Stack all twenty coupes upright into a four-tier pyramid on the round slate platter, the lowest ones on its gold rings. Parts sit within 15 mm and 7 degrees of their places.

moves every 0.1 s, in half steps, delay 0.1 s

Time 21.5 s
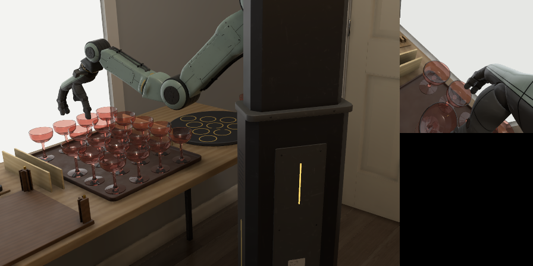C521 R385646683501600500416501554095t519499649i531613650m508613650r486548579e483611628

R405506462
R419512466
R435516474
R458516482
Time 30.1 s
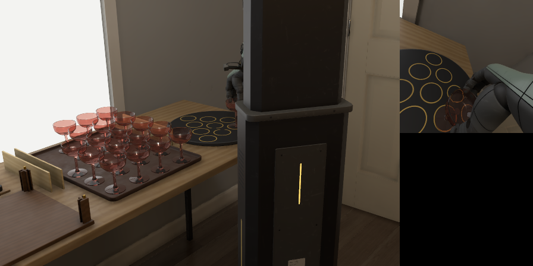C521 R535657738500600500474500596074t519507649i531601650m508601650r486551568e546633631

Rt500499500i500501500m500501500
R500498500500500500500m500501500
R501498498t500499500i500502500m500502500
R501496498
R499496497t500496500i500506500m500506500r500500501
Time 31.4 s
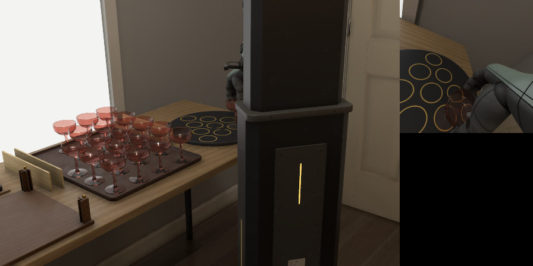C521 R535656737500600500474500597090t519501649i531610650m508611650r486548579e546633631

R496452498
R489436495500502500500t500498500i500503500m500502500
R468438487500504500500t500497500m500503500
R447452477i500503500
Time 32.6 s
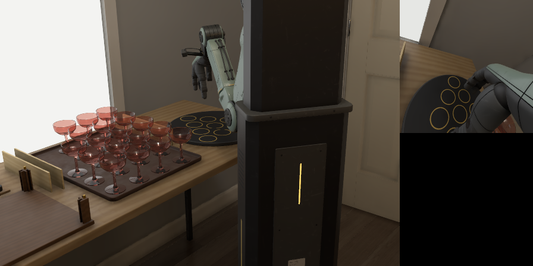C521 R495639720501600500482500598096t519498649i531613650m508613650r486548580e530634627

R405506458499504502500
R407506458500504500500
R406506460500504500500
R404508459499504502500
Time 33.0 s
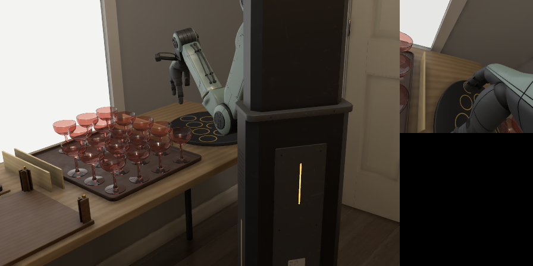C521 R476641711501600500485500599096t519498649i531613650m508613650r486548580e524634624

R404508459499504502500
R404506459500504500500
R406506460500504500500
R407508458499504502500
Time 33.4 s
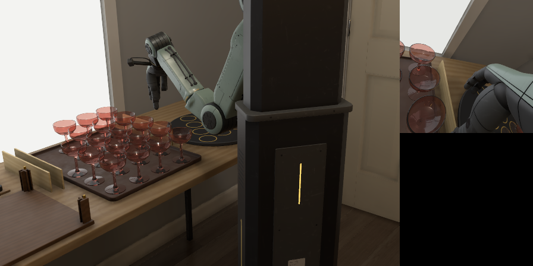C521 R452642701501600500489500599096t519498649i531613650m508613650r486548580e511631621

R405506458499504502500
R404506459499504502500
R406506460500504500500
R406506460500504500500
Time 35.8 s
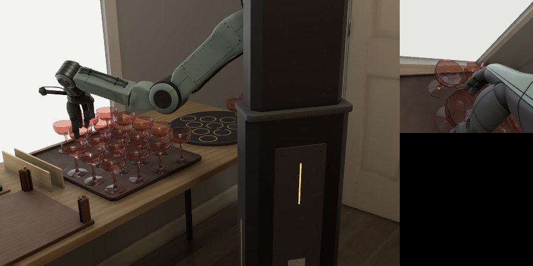C521 R392658675500600500500500600086t519503649i531609650m508608650r486548580e477611615

R499502502t500503500i500496500m500495500
Rt500503500i500496500m500495500
R500502500t500499500i500496500m500495500
Ri500495500m501500500
Ri500495500
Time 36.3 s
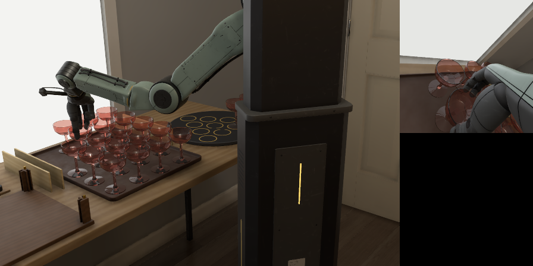C521 R392659675500600500500500600078t519506649i531603650m508603650r486548580e477611615

Ri500501500m500499500
Rt500506500i500499500m500496500r500500499
Rt501511500i499497500m500494499r500500496
Rt501514500i499494500m500493499
R500490500i499494500r500500496
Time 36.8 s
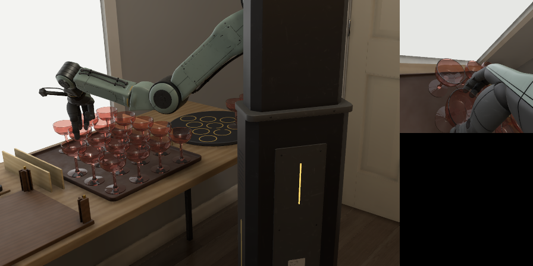C521 R392659675500600500500500600076t519506649i531601650m508601650r486548579e477611615

R500476500t500513500i500492500m500492499r500500497
R500454500500502500500r500500497
R502434501r500500497
R500412500500504500500r500501497
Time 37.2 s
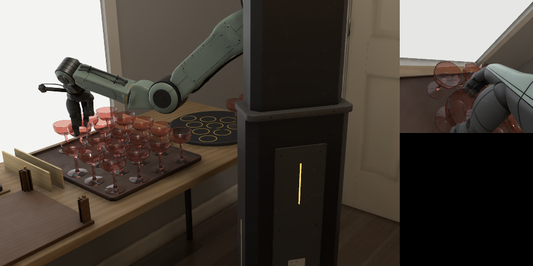C521 R392654675500600500501500600074t519507649i531600650m508600650r486548574e476611615

R504402502500506500500
R509404509501506498500t501514500r500501497
R519414520499506497500
R536432532498508499500r500501497
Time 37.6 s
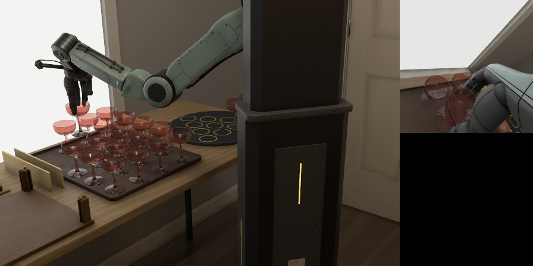C521 R394631676500600501505499600074t519506649i531600650m508600650r486550571e472605618

R551452546500508500500
R567472560500508500500
R577486567500508500500r500502499
R582496570501508498500
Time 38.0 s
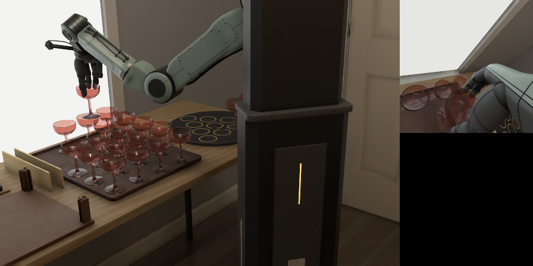C521 R404622685499600500510500599074t519506649i531600650m508600650r486550568e474605623

R584498570501508498500
R587502568498508499500
R588502566500508500500
R588502566501508498500
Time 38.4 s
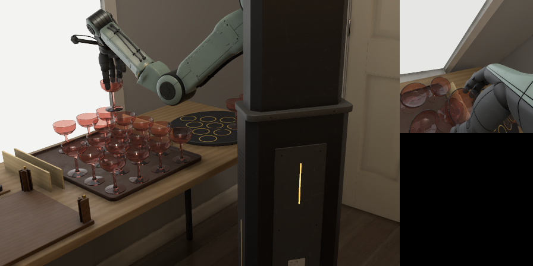C521 R422622701500600500516500599074t519506649i531600650m508600650r486552568e483610631

R588500566501508498500
R590504562500508500500
R589508560500508500500
R592510559501508498500
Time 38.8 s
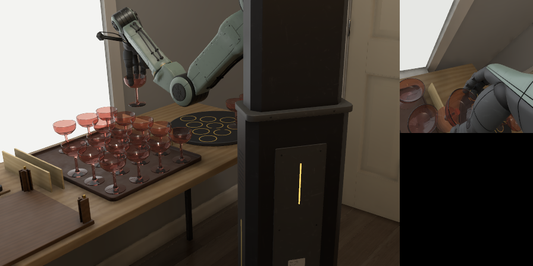C521 R444623717499600500523500597074t519506649i531600650m508600650r486552568e496614639

R593516557501508498500
R592520554502508501500
R592522552502508501500
R592524552501508498500
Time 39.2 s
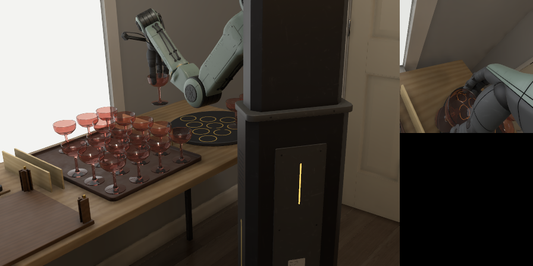C521 R462626728499600500528500596074t519506649i531600650m508600650r486552568e504617642

R593524551501508498500
R594526549500508500500
R595526547500508500500
R596524545503508499500
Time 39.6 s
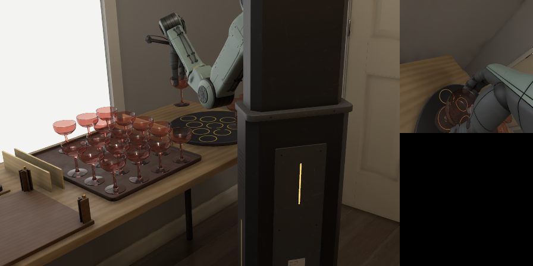C521 R486633741500600499534501594074t519506649i531600650m508600650r486552568e517620647

R597524543503508499500
R598526542500508500500
R597526539500508500500
R593528537501508498500
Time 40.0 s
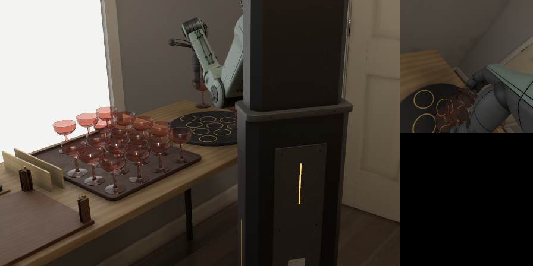C521 R505638750500600500539501592074t519506649i531600650m508600650r486552568e524620649

R586530534501506498500
R571526527503506499500
R555524519503506499500
R532520511
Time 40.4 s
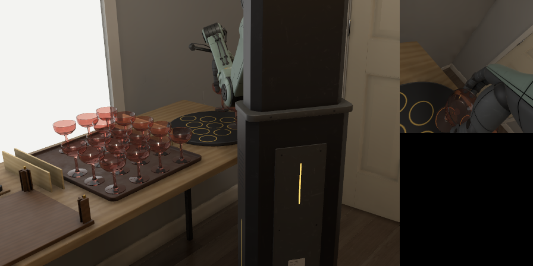C521 R525645758500600500544500590074t519506649i531600650m508600650r486552568e533621651

R515514505500502500500
R506508501
hold
hold
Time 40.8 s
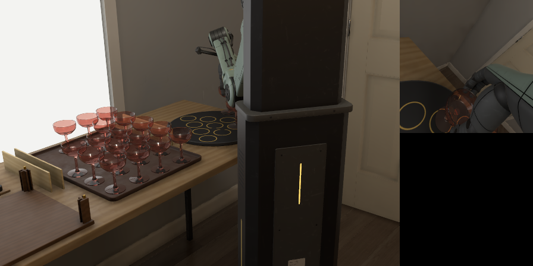C521 R529649759500600500545500589074t519506649i531600650m508600650r486552568e534621651

hold
hold
R498512499
R497528501
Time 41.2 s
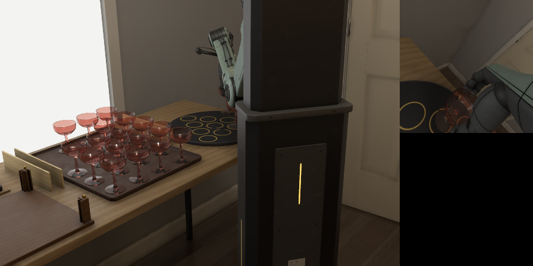C521 R528649759500600500545500589074t519506649i531600650m508600650r486552568e534621651

R498532499
R498524499
R500516500
R500510500
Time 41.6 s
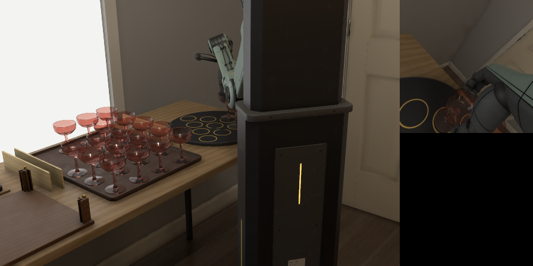C521 R528655759500600500545500589074t519506649i531600650m508600650r486552568e534622649

R501506498
hold
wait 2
R500500500t501507500i499497500m500496500
R500502500t499500500i500499500m500499500
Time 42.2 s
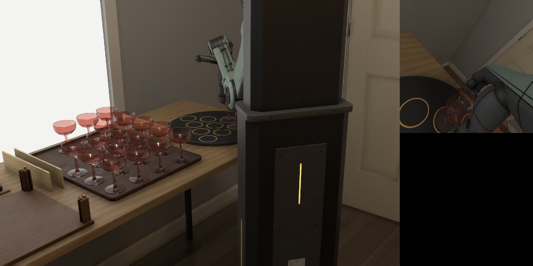C521 R528656759500600500545500589074t519506649i531600650m508600650r486552568e534623649

R500500500t500499500i500501500m500501500
hold
R499496497t501500500i500502500m500501500
Rt500499500m500502500
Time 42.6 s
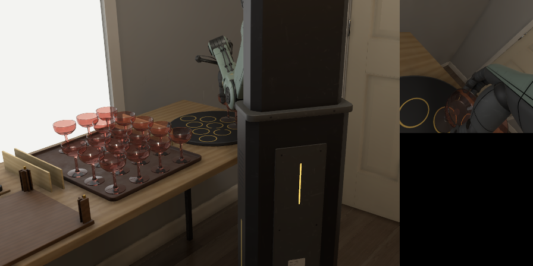C521 R528657759500600500545500589078t519504649i531601650m508602650r486552568e534623649

R499496497t500495500i500506500m500506500r500500501
R499496497t500494500i500508500m500511500r500498505
Rt500496500m500507500r500499506
R498498499t500501500r500499506
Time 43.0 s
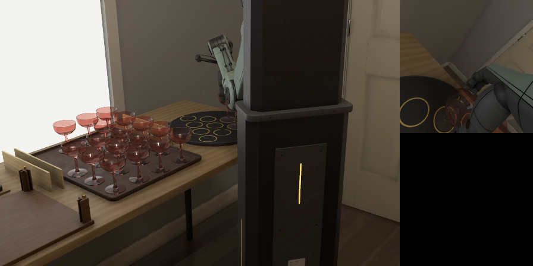C521 R528656759500600500545500589088t519500649i531607650m508607650r486552569e534623649

Rr500499506
Rr500498505
R500498500r500498505
R500486500t500501500
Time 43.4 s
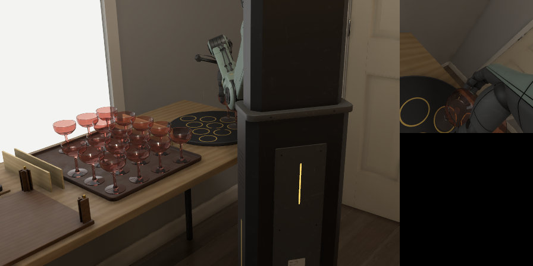C521 R528656759500600500545500589090t519501649i531610650m508611650r486549578e534623649

R500472500
R496450498500496500500
R489436495500494500500t500498500i500503500m500502500
R471438486500490500500t500497500
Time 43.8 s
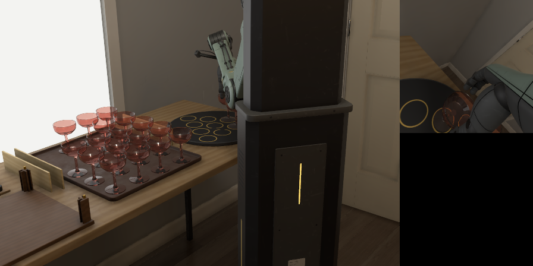C521 R527649758500600500544500590090t520502649i531610650m508611650r486548580e534622650

R448450478500486500500m500502500
R427470468500484500500
R412486461498484499500
R406498460498484499500
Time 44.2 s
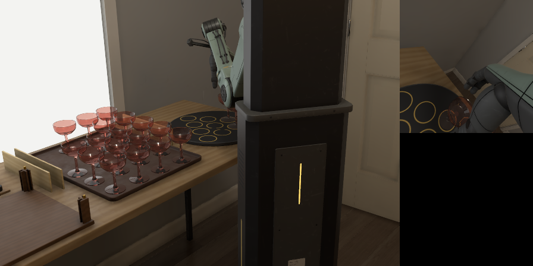C521 R514638752500600501534499594095t519499649i531613650m509613650r486548580e528622648

R404500459500484500500
R405504458499484502500
R405506458499482502500
R404508459499482502500
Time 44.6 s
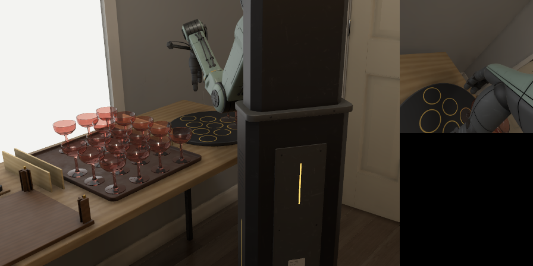C521 R496638744500600501524499597095t519499649i531613650m509613650r486548580e522623644

R404508459500484500500
R404506459500484500500
R404506459499482502500
R407506458499482502500
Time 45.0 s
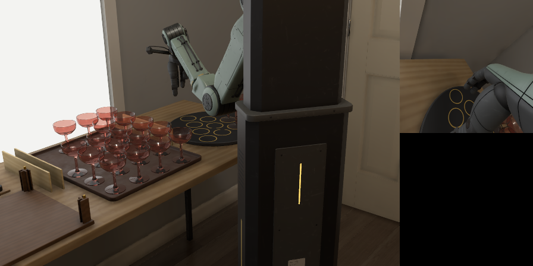C521 R474640735501600501511499599095t519499649i531613650m509613650r486548580e515624640

R407506458499484502500
R404506459499484502500
R404506459500484500500
R405506458500484500500
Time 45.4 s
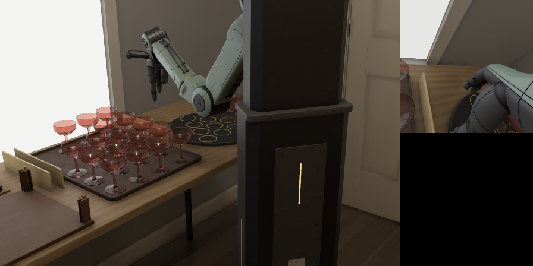C521 R453641726500600500498500600095t519499649i531613650m509613650r486548580e508623636

R405508458499482502500
R406506460499482502500
R406506460500484500500
R405506458500484500500
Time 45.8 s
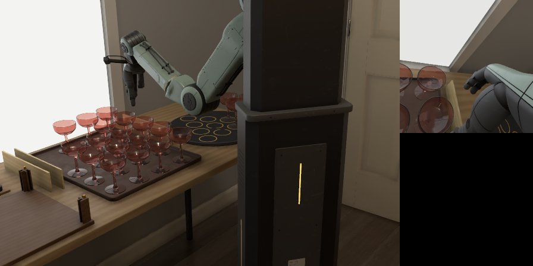C521 R432643716500600500485500599095t519499649i531613650m509613650r486548580e499620633

R405506458499484502500
R407506458499484502500
R406506460501482503500
R404506459501482503500
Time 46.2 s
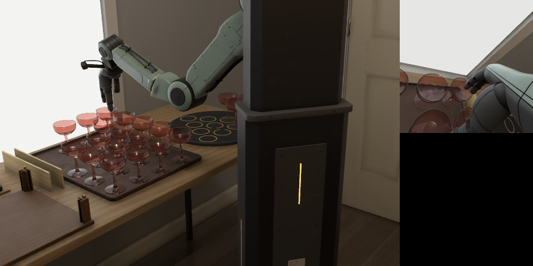C521 R411644707501600500473500596095t519499649i531613650m509613650r486548580e489614631

R405506458499484502500
R405506458499484502500
R408508461501484503500
R420512467501484503500
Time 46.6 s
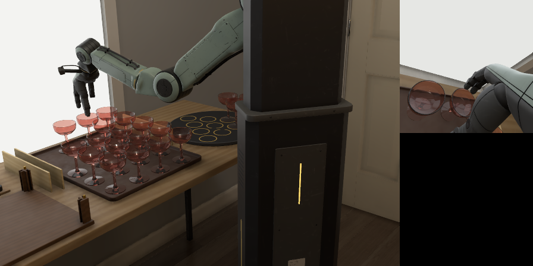C521 R389646697501600500460500592095t519499649i531613650m509613650r486548580e478606629

R436518472499486502500
R459518483499490502500
R482516491501494503500
R496510500
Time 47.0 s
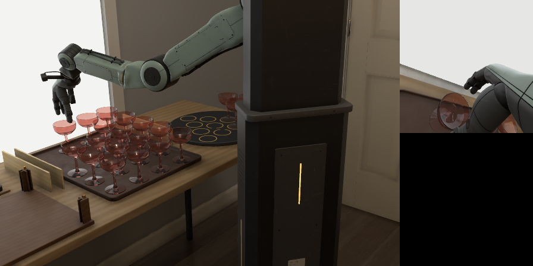C521 R375649691501600500451501587095t520499649i531613650m509613650r486548580e470597628

hold
R501498503500500500500
hold
hold
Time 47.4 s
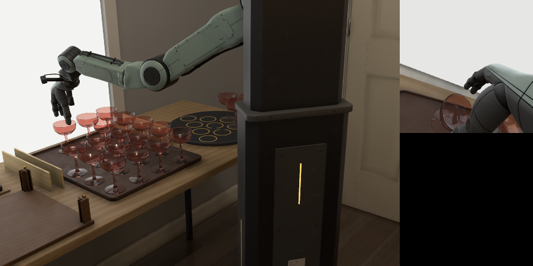C521 R374651691500600500450500587095t520499649i531613650m509613650r486548580e470597628

R501516498t500502500m500499500
R501532498t500503501
R501534498t500507501i499498500m500497500r500500498
R500524500t500503500r501500500
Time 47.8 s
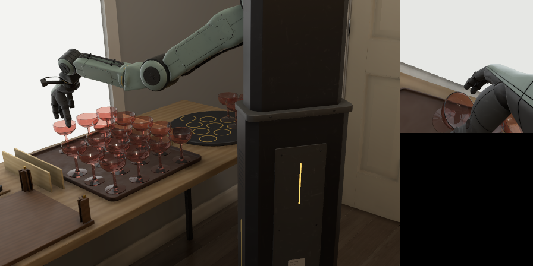C521 R374655691500600500450500587093t520500649i531613650m509612650r486548580e470597628

R500514500i500497500m500495500r501500500
R502506501t500501500i500497500m500495500r500500501
R502502501t500503500i500497500m500495500
R500502500i500497500m500495500
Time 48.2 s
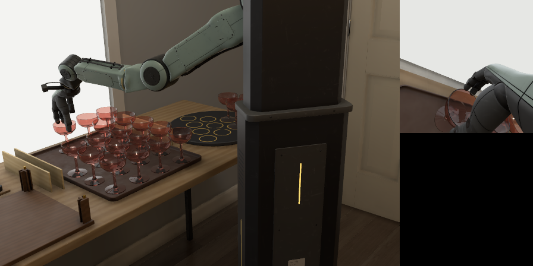C521 R374658691500600500450500587086t520503649i531610650m508608650r487548579e470597628

R500502500i500497500m500495500
R500502500t500503500i500497500m500495500
R500504500t500498500i500496500m500500499
hold
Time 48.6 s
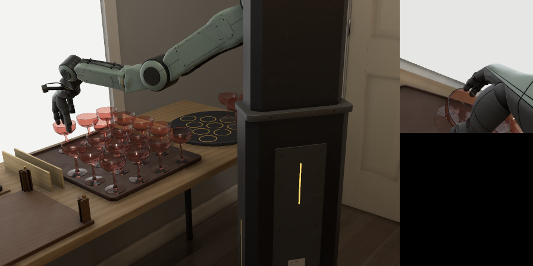C521 R374658691500600500450500587080t520506649i531606650m508603650r487548580e470597628

Ri500496500m500501500
Ri500496500
Rt500498500i500496500
Ri500496500
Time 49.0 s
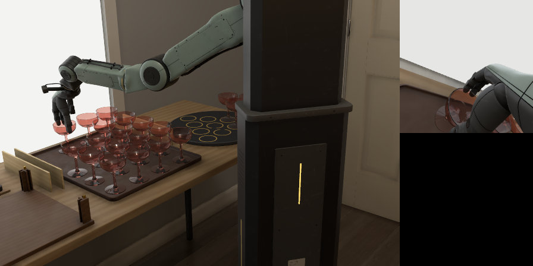C521 R374659691500600500450500587080t520504649i531602650m508604650r487548580e470597628

Rt500503500i500499500m500498500
Rt500509500i500498499m500496499r500500497
R500502500t500514500i500496500m500494499r500500496
Rt500511500i499494500
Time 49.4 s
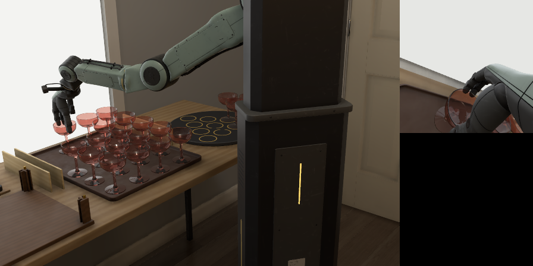C521 R374659691500600500450500587077t519505649i531601650m508602650r487549579e470597628

Rt501512500i499491500m500493500r500500497
Rr500500497
Rr500500497
R500498500r500501497
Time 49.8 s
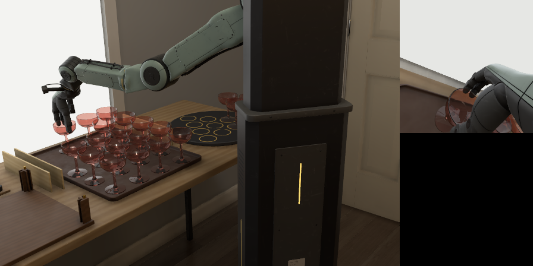C521 R374659691500600500450500587074t519507649i531600650m508600650r487549575e470597628

R503490499t501513500r500501497
R500476500
R500454500r500501497
R500432500
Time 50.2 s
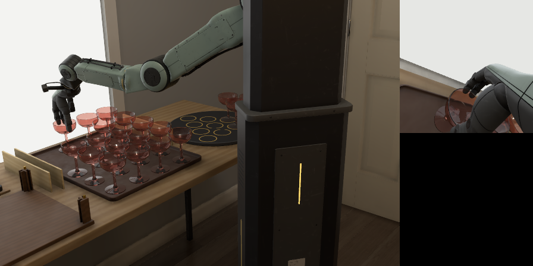C521 R374657691500600500450500587074t519506649i531599650m508600650r487550571e470598628

R502414501500502500500
R502400501500504500500r500501498
R512402503498504499500
R524412509498504499500
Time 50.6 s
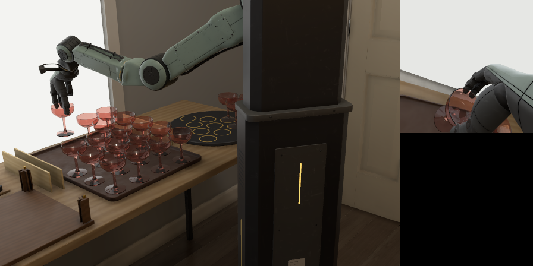C521 R374639691499600501451499587074t519506649i531599650m508600650r486551569e470596628

R545430517500504500500
R564450524501504498500
R583472530499506497500
R596486536
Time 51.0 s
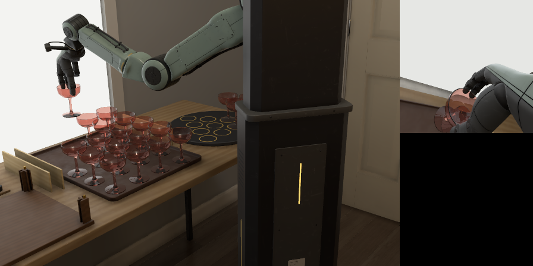C521 R384624694499600501454499589074t519506649i531599650m508600650r486551567e472598631

R603496540498504499500
R605500540498506499500
R606502539499506497500
R607504540501504498500
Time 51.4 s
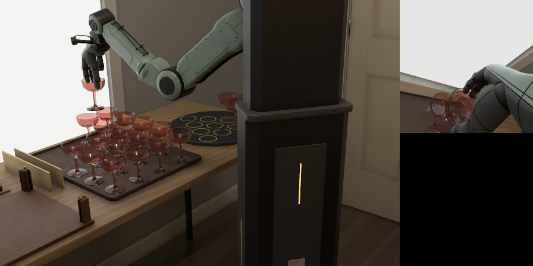C521 R408622703499600500458500591074t519506649i531599650m508600650r486551567e486610635

R605504540501504498500
R605504540499504497500
R605504540498506499500
R606506539498506499500
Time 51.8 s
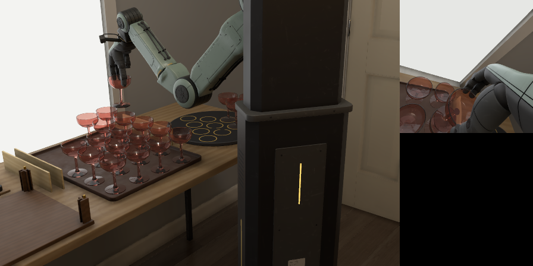C521 R428622711500600501460499592074t519506649i531600650m508600650r486551567e496615637

R604508538501504498500
R602512537501504498500
R600520536498506499500
R599526538
